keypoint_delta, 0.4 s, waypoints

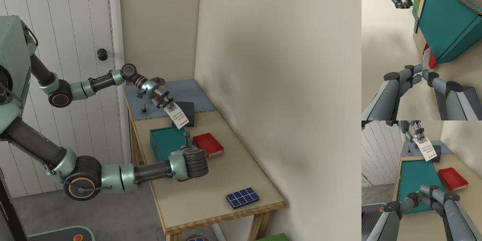R 33 702 844, -15 51 85, 98 -5 20, 0, tips 0 -3 144, 12 5 146, -12 6 146. L -25 675 1120, 78 42 -47, -34 91 25, 0, tips 0 8 145, 12 -5 146, -12 -6 146. Base. Camera 836, 2 56 83, 100 -4 0

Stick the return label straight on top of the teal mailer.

R500500500495500499504500501t500500500i500499500m500499500 L548506443430499429424499424t500493497i500505498m500504498 B500500500
